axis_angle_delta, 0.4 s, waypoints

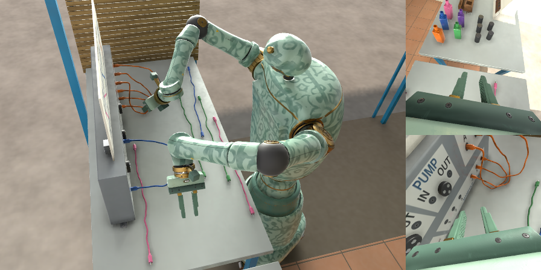R 570 -200 205, 39 -52 -76, -81 -58 -2, 34. L 519 334 211, 2 64 -77, 100 -4 -1, 29. Base. Camera 656 906 1157, -20 -67 -71, -97 25 3

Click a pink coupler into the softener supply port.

right position: 1.8 -3.1 -6.6; rotation: 0.21 -0.27 -0.94 7.1
left position: 8.3 1.3 -5.1; rotation: 0.06 -0.23 0.97 1.2
base: 0.0 0.0 0.0
